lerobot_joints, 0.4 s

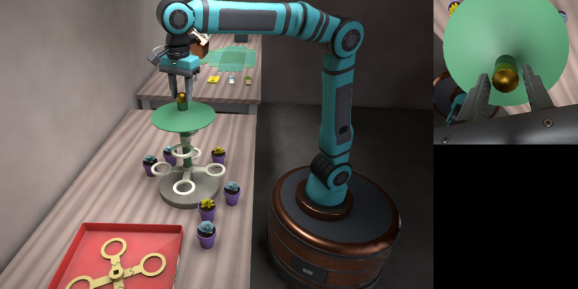R joints -7 6 78 0 96 138, 702 80 367, -1 0 -100, 75 -66 -1, 41. Base. Camera 779 913 747, -18 -81 -56, -97 22 -1
{"j1.pos": -7.1, "j2.pos": 5.7, "j3.pos": 78.2, "j4.pos": 0.2, "j5.pos": 96.3, "j6.pos": 138.5, "grip.pos": 37, "forward.pos": 0.0, "left.pos": 0.0, "turn_left.pos": 0.0}

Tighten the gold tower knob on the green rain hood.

{"j1.pos": -7.2, "j2.pos": 5.8, "j3.pos": 78.1, "j4.pos": -0.2, "j5.pos": 96.5, "j6.pos": 83.0, "grip.pos": 37, "forward.pos": 0.0, "left.pos": 0.0, "turn_left.pos": 0.0}
